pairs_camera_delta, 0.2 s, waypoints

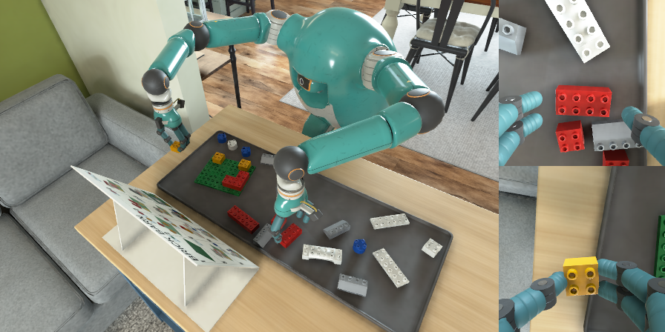R -242 -72 1066, 8 69 72, 89 27 -36, 25, tips 0 -21 145, 12 20 146, -12 21 146. L 107 156 830, 9 69 72, -73 54 -42, 76, tips 0 47 146, 12 -46 147, -12 -46 147. Base. Camera 775, -8 -69 -72

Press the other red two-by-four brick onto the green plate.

R: position x=+0 y=+0 z=+0 grip=-15 thumb thumb_x=+0 thumb_y=+30 thumb_z=-14 index index_x=+0 index_y=-27 index_z=-12 middle middle_x=+0 middle_y=-26 middle_z=-12 | L: position x=-3 y=+7 z=+9 grip=+1 thumb thumb_x=+0 thumb_y=+0 thumb_z=+0 index index_x=+0 index_y=+0 index_z=+0 middle middle_x=+0 middle_y=+0 middle_z=+0 | base forward=+0 left=+0 turn_left=+0.0
